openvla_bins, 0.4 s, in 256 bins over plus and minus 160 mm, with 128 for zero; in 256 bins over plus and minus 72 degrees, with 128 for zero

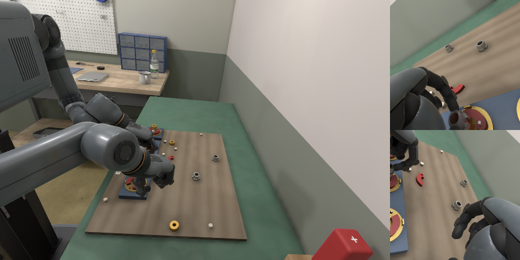R -110 155 515, -10 86 51, 66 -33 68, 14, tips 18 25 108, 26 68 109, 6 44 75, -13 40 67. L -190 91 699, -5 86 51, -93 14 -32, 9, tips 17 -28 107, 25 -62 109, 6 -45 63, -14 -43 56. Base. Camera 512, 10 -86 -51

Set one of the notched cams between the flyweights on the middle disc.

128 128 128 128 128 128 38 128 128 128 128 128 128 128 128 128 128 128 128 127 133 131 128 128 128 0 128 128 128 128 128 128 128 128 128 128 128 128 128 128 128
